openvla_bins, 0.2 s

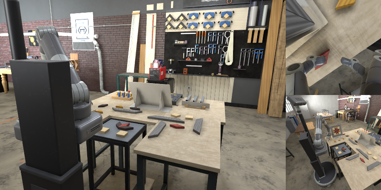R -631 173 1341, 3 99 15, 45 12 -88, 42, tips 0 -34 158, 30 123 159, 0 31 160, -30 125 157. Base. Camera 543, 1 -97 -24

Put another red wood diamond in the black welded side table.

107 125 138 131 150 133 71 128 128 128 128 128 128 128 128 128 128 128 128 128 128 128
